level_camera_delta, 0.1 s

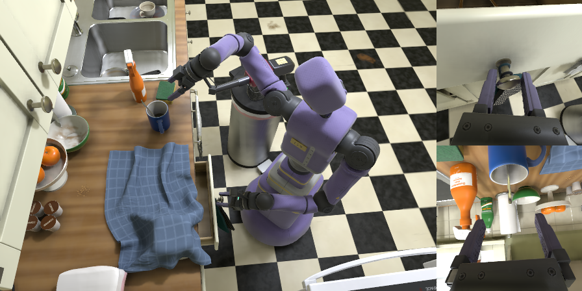R -138 770 680, -72 70 -5, 7 0 -100, 68. L 36 1124 428, -87 44 21, 23 -1 97, 33. Camera 1155, 2 86 51, 100 -2 0

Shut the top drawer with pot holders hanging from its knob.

R500500500500500500501 L467500497499499501468
